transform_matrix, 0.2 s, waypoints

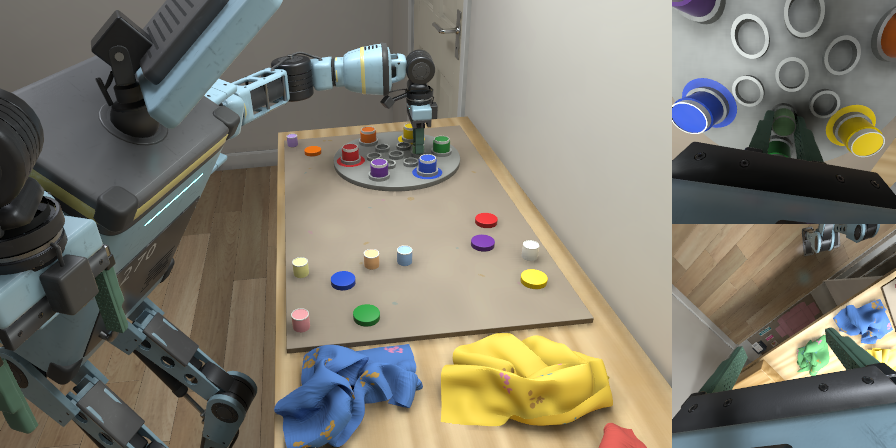R 342 -404 1125, 0 0 -100, 0 100 0, 110. L 424 696 850, 0 0 -100, -35 94 0, 29. Base. Camera 700 -668 1484, -30 79 -53, 95 32 -6
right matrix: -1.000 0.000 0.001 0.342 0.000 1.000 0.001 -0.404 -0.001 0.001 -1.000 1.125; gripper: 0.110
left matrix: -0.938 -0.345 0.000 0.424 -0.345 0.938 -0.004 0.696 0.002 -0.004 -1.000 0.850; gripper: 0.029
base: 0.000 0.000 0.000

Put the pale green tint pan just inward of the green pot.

right matrix: -1.000 -0.001 0.000 0.342 -0.001 1.000 0.000 -0.403 0.000 0.000 -1.000 1.125
left matrix: -0.939 -0.344 -0.001 0.424 -0.344 0.939 -0.004 0.697 0.002 -0.004 -1.000 0.849; gripper: 0.000
